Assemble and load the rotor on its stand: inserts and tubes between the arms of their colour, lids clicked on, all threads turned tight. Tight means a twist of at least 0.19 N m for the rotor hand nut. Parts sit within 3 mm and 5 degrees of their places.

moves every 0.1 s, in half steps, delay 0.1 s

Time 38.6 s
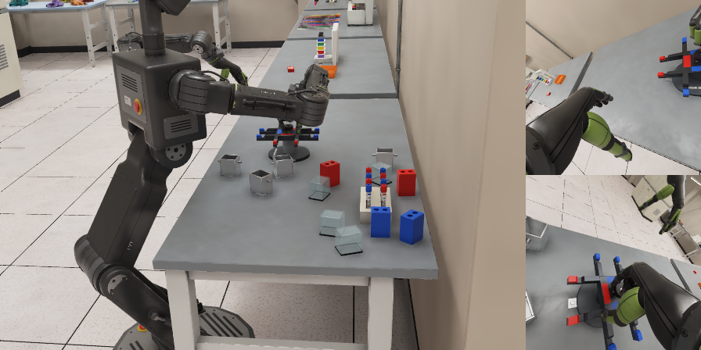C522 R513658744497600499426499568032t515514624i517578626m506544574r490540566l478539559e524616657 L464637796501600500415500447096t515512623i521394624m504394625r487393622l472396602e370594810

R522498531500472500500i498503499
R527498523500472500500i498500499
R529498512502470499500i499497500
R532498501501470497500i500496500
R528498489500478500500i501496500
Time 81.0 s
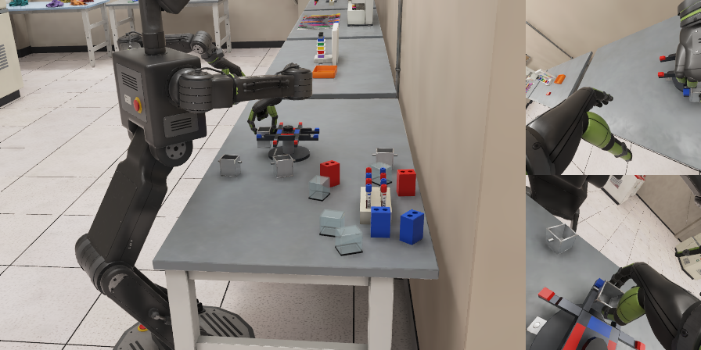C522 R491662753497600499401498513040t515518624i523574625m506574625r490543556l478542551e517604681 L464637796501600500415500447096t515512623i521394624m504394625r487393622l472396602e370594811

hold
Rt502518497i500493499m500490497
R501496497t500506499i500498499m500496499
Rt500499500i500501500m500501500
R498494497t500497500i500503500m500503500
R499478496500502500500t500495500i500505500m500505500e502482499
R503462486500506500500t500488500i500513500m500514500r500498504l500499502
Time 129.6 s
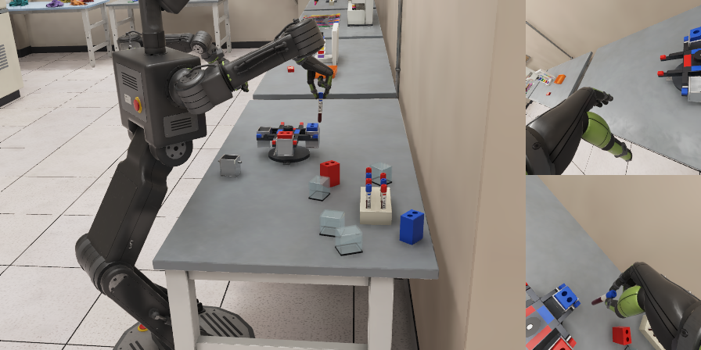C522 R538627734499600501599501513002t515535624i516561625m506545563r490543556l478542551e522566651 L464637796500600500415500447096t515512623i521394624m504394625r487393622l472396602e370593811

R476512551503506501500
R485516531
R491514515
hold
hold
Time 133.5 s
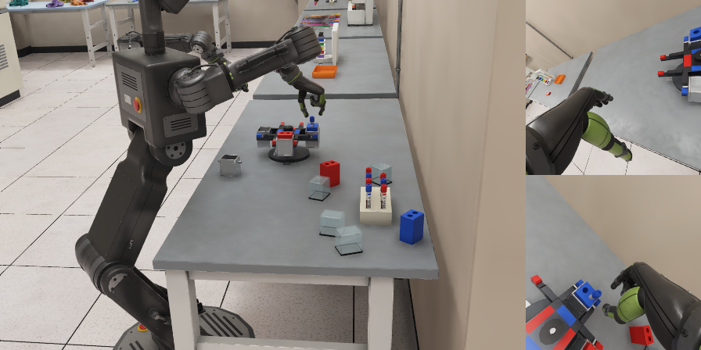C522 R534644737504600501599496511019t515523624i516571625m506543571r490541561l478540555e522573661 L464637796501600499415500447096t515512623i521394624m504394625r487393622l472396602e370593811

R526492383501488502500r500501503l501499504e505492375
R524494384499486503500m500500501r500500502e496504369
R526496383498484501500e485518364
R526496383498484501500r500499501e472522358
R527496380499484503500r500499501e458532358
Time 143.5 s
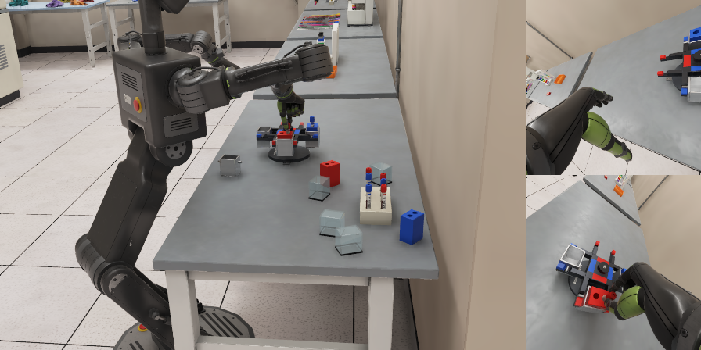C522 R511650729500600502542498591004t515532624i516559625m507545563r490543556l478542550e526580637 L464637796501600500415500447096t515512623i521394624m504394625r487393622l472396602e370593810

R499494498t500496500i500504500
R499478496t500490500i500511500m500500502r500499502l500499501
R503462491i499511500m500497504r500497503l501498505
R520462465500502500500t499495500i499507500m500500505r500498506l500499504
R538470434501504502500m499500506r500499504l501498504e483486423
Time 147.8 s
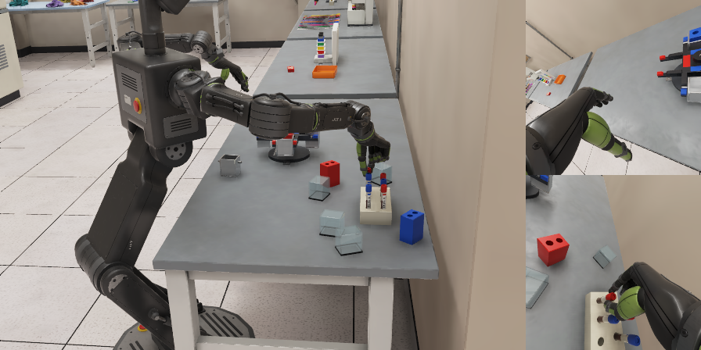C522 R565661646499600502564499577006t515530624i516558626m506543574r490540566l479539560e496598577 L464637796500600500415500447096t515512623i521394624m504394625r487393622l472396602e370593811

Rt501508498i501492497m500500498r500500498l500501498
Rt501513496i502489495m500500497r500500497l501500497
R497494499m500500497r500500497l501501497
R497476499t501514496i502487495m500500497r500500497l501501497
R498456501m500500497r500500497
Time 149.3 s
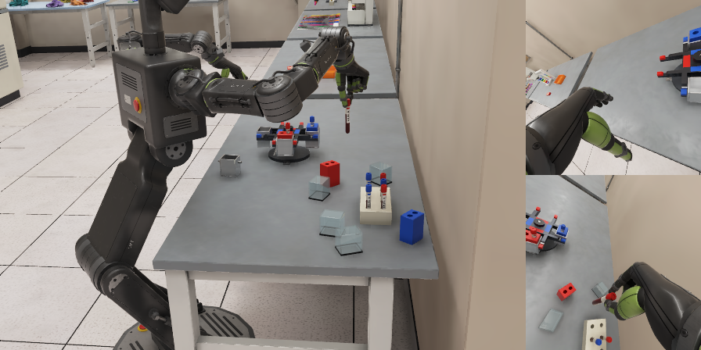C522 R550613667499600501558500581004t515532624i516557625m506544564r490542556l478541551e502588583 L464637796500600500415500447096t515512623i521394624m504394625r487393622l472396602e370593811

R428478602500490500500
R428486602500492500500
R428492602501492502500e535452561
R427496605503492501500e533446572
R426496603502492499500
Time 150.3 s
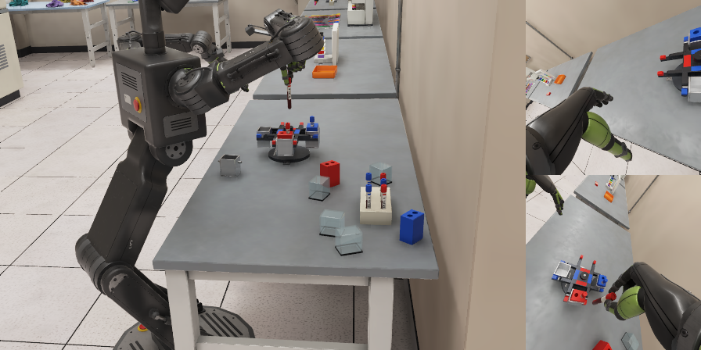C522 R511611723498600501545500589004t515532624i516557625m507545563r490543556l478542551e518562623 L464637796501600500415500447096t515512623i521394624m504394625r487393622l472396602e370593811

R473568532e516518550
R487568513503498501500e514524529
R495556503
R497540499500498500500
R498518497
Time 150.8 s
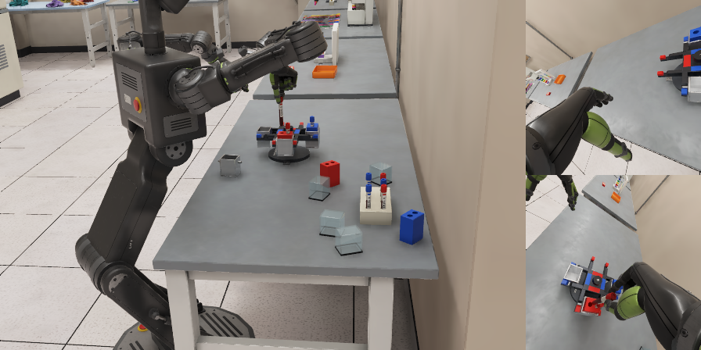C522 R506629730498600501543500590004t515532624i516557625m507545563r490543556l478542551e522566636 L464637796500600500415500447096t515512623i521394624m504394625r487393622l472396602e370593811

hold
hold
hold
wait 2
R501500494
R503500493
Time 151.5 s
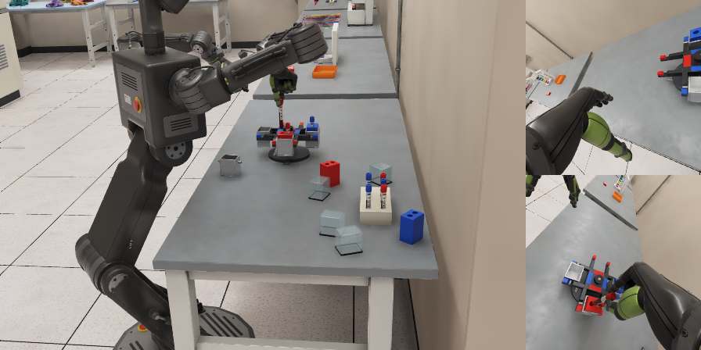C522 R505630730498600501542500591004t515532624i516557625m507545563r490543556l478542551e522567637 L464637796501600500415500447096t515512623i521394624m504394625r487393622l472396602e370593810

hold
hold
R500500500
R501504502498500501500
R500510500
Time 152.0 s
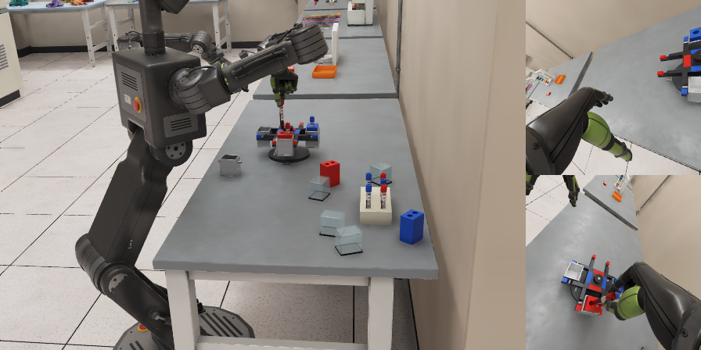C522 R506631730498600501542500591004t515532624i516557625m507545563r490543556l478542551e522567636 L464637796501600500415500447096t515512623i521394624m504394625r487393622l472396602e370593811

R499512498
R498518497
R498524497
R498532497
R499538498
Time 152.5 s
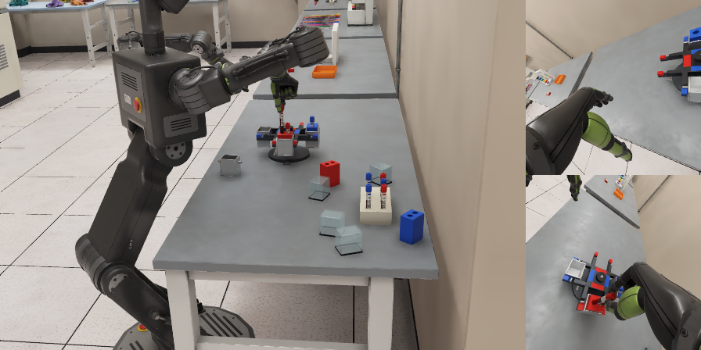C522 R506636730498600500542501591004t515532624i516557625m507545563r490543556l478542551e523570638 L464637796501600500415500447096t515512623i521394624m504394625r487393622l472396602e370593811

R501542497
R499542496e507522507
R498536497e505516508
R499528498e504514507
R501522497
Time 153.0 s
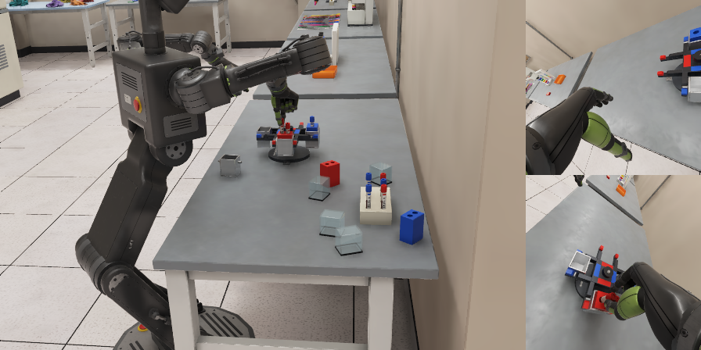C522 R506647731498600500542501591004t515532624i516557625m507545563r490543556l478542551e525576640 L464637796501600500415500447096t515512623i521394624m504394625r487393622l472396602e370593811

R499516496
hold
hold
R499498498
hold
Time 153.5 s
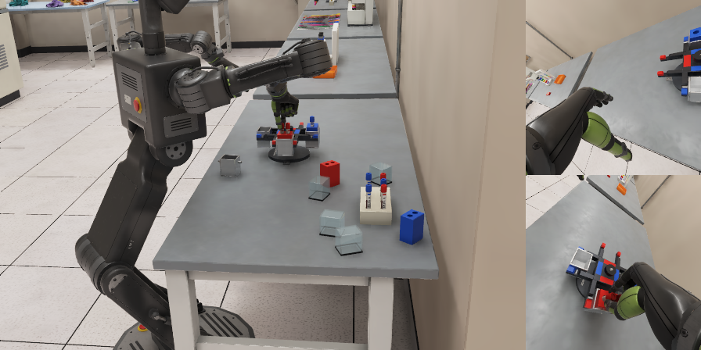C522 R506651730498600500542501591004t515532624i516557625m507545563r490543556l478542551e526578641 L464637796501600500415500447096t515512623i521394624m504394625r487393622l472396602e370593810

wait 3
Li501500500r500508501l500501501
Li502500500m501500500r500538496l502520507
Li502500500m502500500r502563471l505552498
Lr502552450l507562471
Lr502524452l505539452
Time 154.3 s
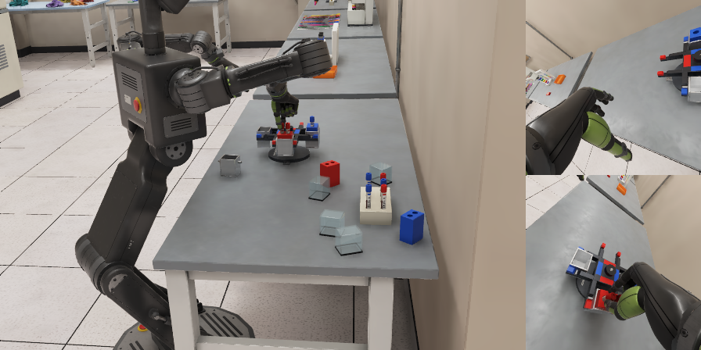C522 R506651731498600500542501591004t515532624i516557625m507545563r490543556l478542551e526578641 L464637796501600500415500447096t515512623i523395624m505394625r487436615l474422609e370593810

Lr501504474l502512464
Ll500499484
hold
Rt501507498i501494498 L503496486500504500500t500489501i500515501m500512500r500500499l500500497
R501496497t500499500i500499500 L508496468500514500500t500488501
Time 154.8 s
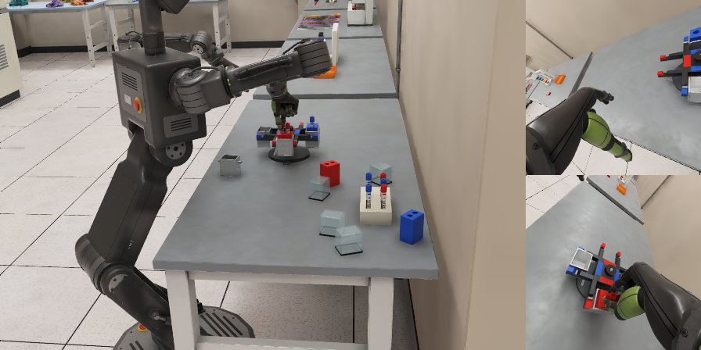C522 R506651731498600500542501591004t515532624i516557625m507545563r490543556l478542551e526578641 L464637796501600500415500447096t515512623i523394624m506394625r490460567l478461562e370593811

Rt500498500i500502500 L516496447500526500500t500486501i501512500m500512500
Rt500496500i500504500 L522496428500538500500t500496501i501500500m500502500
R499488496t500490500i499513500m500500502r500499502l500499501 L525496414500550500500t501483500i500507500m500509499r500499498l501499498
R499470496i499513500m500499505r500498506l501498505 L523498406500558500500t500497500i500503500m500505500r500499500l501500500
R507458481t500496500i499508500m500499504r500498506l500499504 L518498407500562500500e545492504
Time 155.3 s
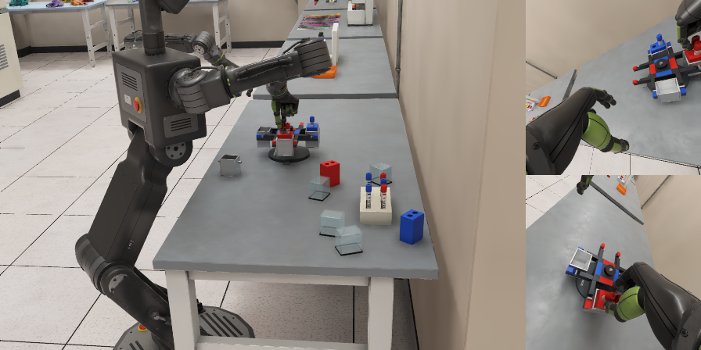C522 R506649731498600500542501591013t515526624i516563626m507545564r490542556l478542551e526578640 L469637781500600500404500474071t515495625i524410626m506408625r490460566l478461559e377593812

R523458454500502500500m500499507r500499503l500500504 L510496410500564500500t499504499r500500501l500500501e544492502
R541468428501504502500m500500506r500500504l501499504 L505496413499564498500e537494502
R553484406501506502500m500500505r500500504 L499498415499564498500
R559492392500508500500l501499503e469520379 L493498416500564500500
R560496391499508498500r500500502e461524385 L488498419500564500500
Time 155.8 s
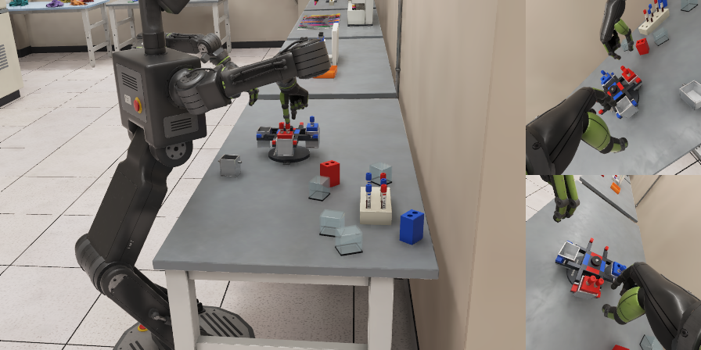C522 R515641716497600501545501589020t515522624i515571626m507543573r490540564l479539558e523576621 L472637757500600500406500534066t515494624i524413625m506412625r490459566l479461560e389591813

R560500394500508500500m500500501e453536392 L484498424500564500500
R560500394498510501500e447540401 L482498425499562498500
R561498396497510499500e444542410 L480500425499562498500
R559500397499508498500e441546421 L476506423500564500500
R560500394499510498500 L474514424500564500500
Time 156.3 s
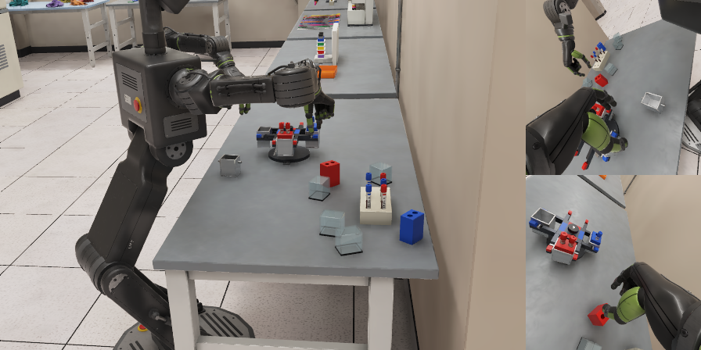C522 R531641690498600501552501586020t515522624i515571626m507543574r490540566l479539559e509586591 L469636737501600500437501578066t515494624i524413625m506412625r490459566l479461560e404591812

R558502395499510498500 L475526425500564500500
R558504395500508500500 L479542430498564501500
R559506397498508501500 L481560441498562501500
R555510402497508499500 L483570456499554498500
R551514410499506498500e471524485 L488572474499546498500
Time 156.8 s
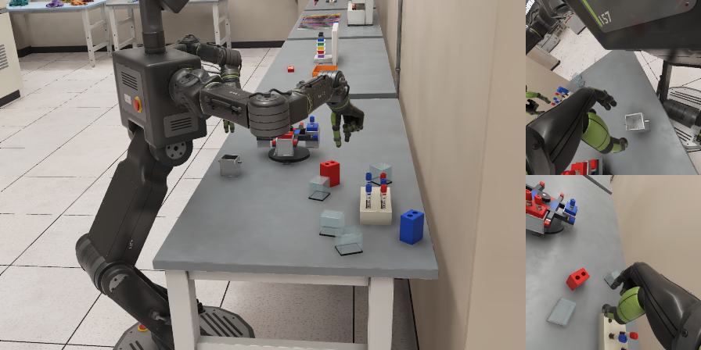C522 R550642658498600501560500580020t515522624i515571626m507543574r490540566l479539559e494597576 L463646715500600499500501600066t515494624i524413625m506412625r490459566l479461560e427599804

R545518418499506498500e480522491 L491564487499536498500
R536522434 L494550494500524500500
R526528452499504498500 L496532501500514500500
R515534471 L497512502
R506524484
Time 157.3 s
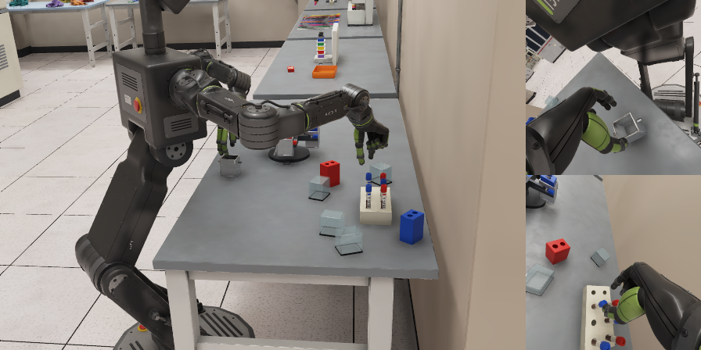C522 R563649638498600501564500577020t515522624i515571626m507543574r490540566l479539559e489601573 L461662711500600499530501595066t515494624i524413625m506412625r490459566l479461560e434610798

R501508494
hold
hold
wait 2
R495496503
R494496506 L498500504
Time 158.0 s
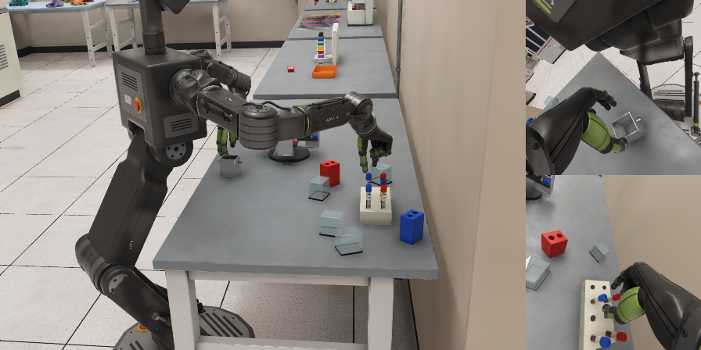C522 R564652636499600501564500577020t515522624i515571626m507543574r490540566l479539559e489601573 L461662711500600499530501595066t515494624i524413625m506412625r490459566l479461560e434611798

hold
hold
R497498502i500498500
R497508502t500504500i500494500
R497520502500502500500
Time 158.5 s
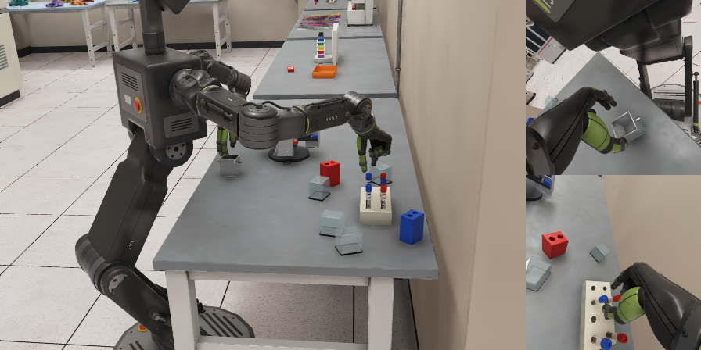C522 R564652636499600501564500577020t515522624i515571626m507543574r490540566l479539559e489601573 L461663711500600499530501595066t515494624i524413625m506412625r490459566l479461560e434611799

R497532502t500504500i500494500
R498536501t500504500i501494500
R498522501i501494500
Rt500504500i501494500
R497498502t500504500i501494500
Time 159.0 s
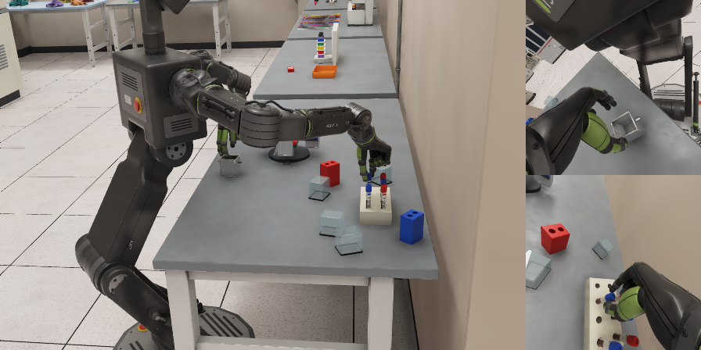C522 R564660637498600501565500576009t515528624i516562626m507543574r490540566l479539559e490600573 L461663711500600499530501595066t515494624i524413625m506412625r490459566l479461560e434611799

Rt500504500i501494500
Rt500501500i500497499
Rt500506498i500493497m500500499r500500499l500500499
R497498499t501511496i502489495m500500497r500500497l500500497
Rt501513496i502488495
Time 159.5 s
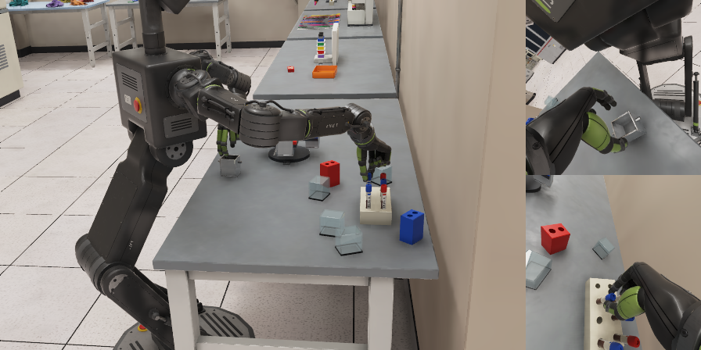C522 R564660637499600501565500576005t515530624i516557626m507543574r490540566l479539559e490600573 L461663711500600499530501595066t515494624i524413625m506412625r490459566l479461560e434611799

Ri502488496m500500497r500500497l501500497
R497492502t501513497m500500497r500500497l501501498
R497476502m500500497l501501498
R497456499m500500497r500500497l500500498
R498430501
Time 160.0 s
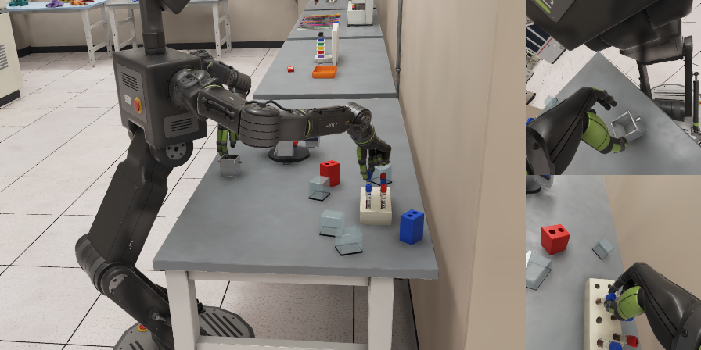C522 R564659637499600501565500576004t515531624i516557626m507544569r490540561l479540555e490601573 L461663711500600499530501595066t515494624i524413625m506412625r490459566l479461560e434611799

R498410504500504500500i502487495m500500497r500501497l500500498
R497390507500508500500
R495378510500512500500m500500497r500501498l500501498
R493372519500514500500
R491376530498514501500
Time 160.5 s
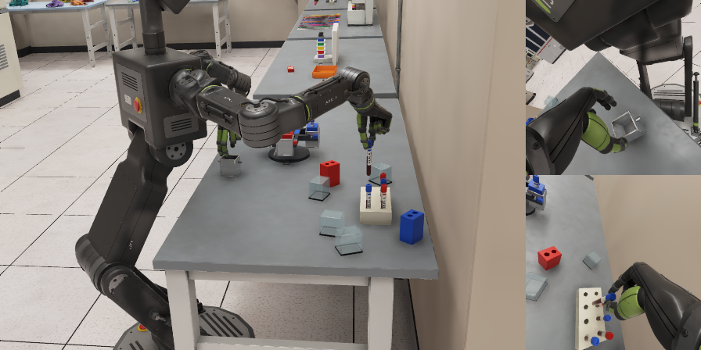C522 R564633638499600501569500572004t515531624i516556625m507544565r490541557l479540552e490599574 L461663711500600499530501595066t515494624i524413625m506412625r490459566l479461560e434611799

R485386550498516501500m500501498r499501499l500501499
R481404570500518500500
R474438596500518500500
R470474615500518500500e544448545
R468492623500520500500e546442556
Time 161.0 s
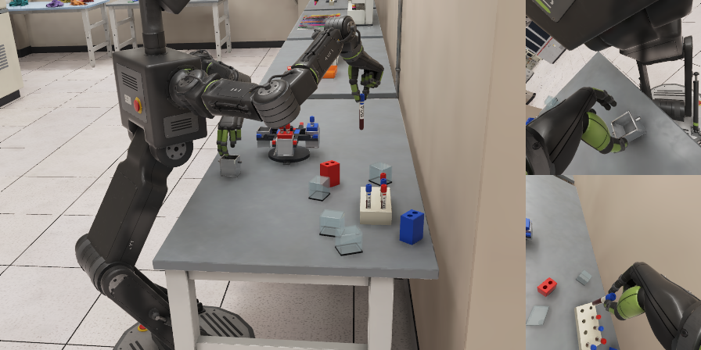C522 R559606654499600501579500561004t515531624i516556625m507545563r490542556l478542551e501589582 L461663711500600499530501595066t515494624i524413625m506412625r490459566l479461560e434611799

R467496622500520500500e548444567
R465498623500520500500e547440579
R465498623500520500500
R465496623502520499500
R467496622502522499500
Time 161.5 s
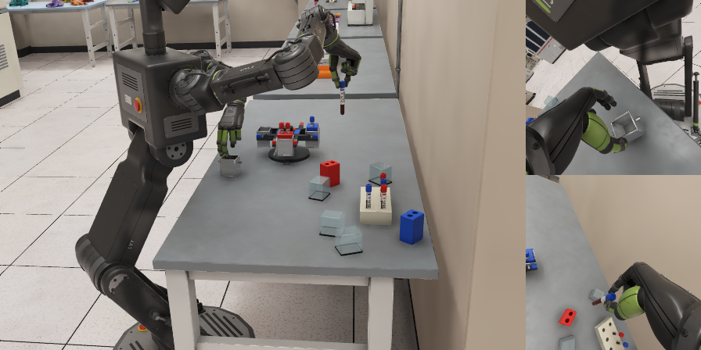C522 R551606687499600500589501545004t515531624i516556625m507545562r490542556l478542551e514572602 L461663711500600499530501595066t515494624i524413625m506412625r490459566l479461560e434611799

R467496624500522500500e526450624
R467498624500520500500e515454629
R465498623502518499500e505466633
R467500622502518499500e496478634 L496498501
R468508619502516499500e488490632
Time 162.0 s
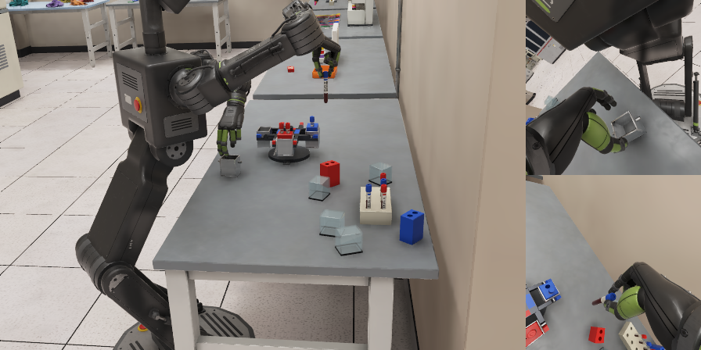C522 R542606721499600501596501527004t515531624i516556625m507545562r490542556l478542551e519560637 L461663711500600499530501595066t515494624i524413625m506412625r490459566l479461560e434611798

R469522611502516499500e482502626
R475550586500514500500e486518602
R482572560502512499500
R490578533502508499500
R494572513502506499500
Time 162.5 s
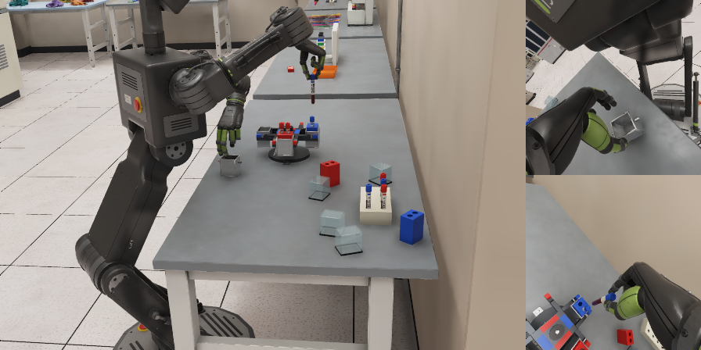C522 R534616748499600501599501512004t515531624i516556625m507545562r490542556l478542551e515562667 L461663712500600499530501595066t515494624i524413625m506412625r490459566l479461560e434611799

R498554504502504499500
R497538499500504500500
R496520498
hold
hold
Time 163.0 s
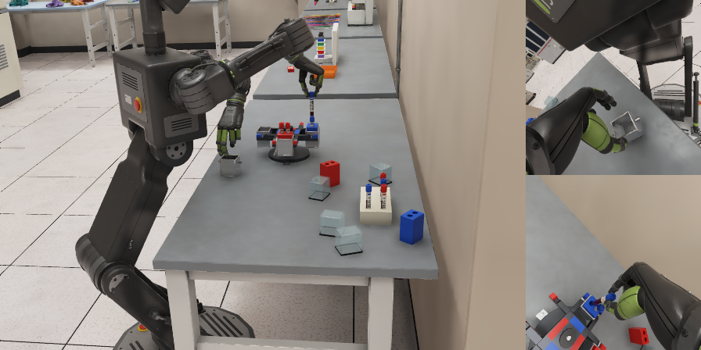C522 R534631751499600501600501508004t515531624i516556625m507545562r490542556l478542551e516569672 L461663711500600499530501595066t515494624i524413625m506412625r490459566l479461560e434611799

hold
hold
R501498497
R501498494
hold
R498498497
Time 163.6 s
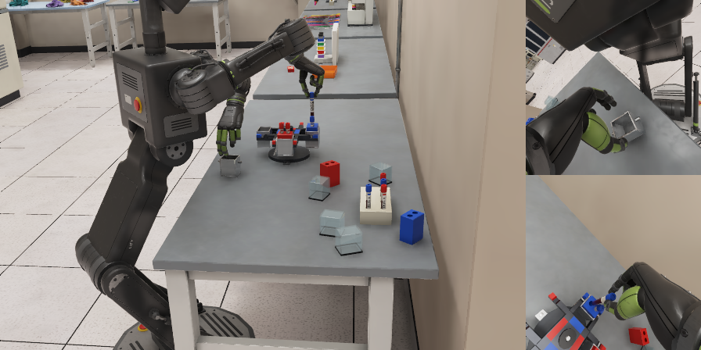C522 R534631750499600501600501508004t515531624i516556625m507545562r490542556l478542551e517569672 L461663711500600499530501595066t515494624i524413625m506412625r490459566l479461560e434611799

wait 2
R499500498502500499500
R500504500
R500508500503498501500e500500500
R499510498
R498516497
